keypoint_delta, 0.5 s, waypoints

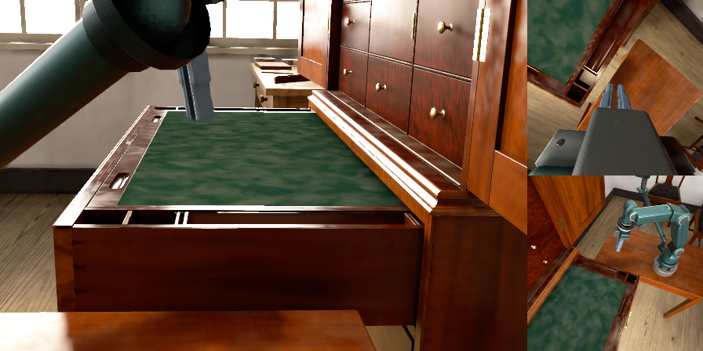R -63 91 647, 16 99 5, 54 -5 -84, 8. Camera 344, 1 24 97, 100 -2 0

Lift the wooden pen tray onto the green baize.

R570601567581475508558477490
